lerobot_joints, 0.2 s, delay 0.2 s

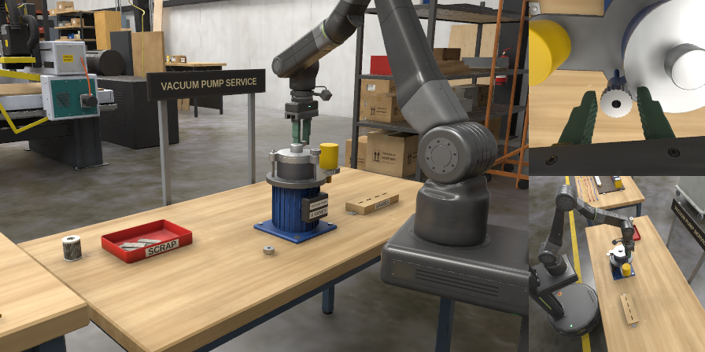R joints 20 39 77 0 64 168, 539 -245 252, 0 0 -100, 13 99 0, 39. Torso joints 474. Base. Camera -97 1036 514, 50 -83 -25, -86 -51 0
{"j1.pos": 20.1, "j2.pos": 38.9, "j3.pos": 77.2, "j4.pos": -0.1, "j5.pos": 63.7, "j6.pos": 167.5, "grip.pos": 35, "t1.pos": 473.7, "forward.pos": 0.0, "left.pos": 0.0, "turn_left.pos": 0.0}

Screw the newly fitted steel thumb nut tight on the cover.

{"j1.pos": 20.1, "j2.pos": 39.0, "j3.pos": 77.2, "j4.pos": -0.1, "j5.pos": 63.8, "j6.pos": 161.6, "grip.pos": 40, "t1.pos": 473.7, "forward.pos": -0.1, "left.pos": -0.2, "turn_left.pos": 0.0}
